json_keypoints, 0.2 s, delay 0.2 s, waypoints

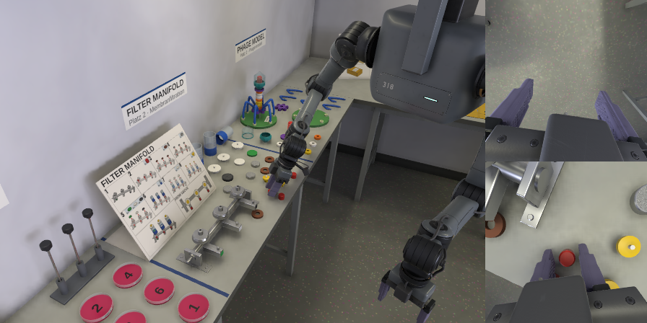R 314 -336 25, 32 -22 -92, -55 -84 0, 38. L 438 275 61, 0 0 -100, 0 -100 0, 94. Base. Camera 1116 437 904, -54 -63 -56, -76 65 0
{"right": {"points": [274.7, -309.7, 135.0, 329.4, -311.7, 24.4, 297.9, -359.7, 24.6]}, "left": {"points": [437.7, 274.7, 181.4, 437.7, 217.8, 61.4, 437.7, 331.8, 61.4]}, "base": [0.0, 0.0, 0.000]}

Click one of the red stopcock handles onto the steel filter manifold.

{"right": {"points": [274.5, -310.4, 133.2, 322.4, -322.4, 22.6, 304.6, -349.6, 22.7]}, "base": [0.1, 0.0, 0.000]}
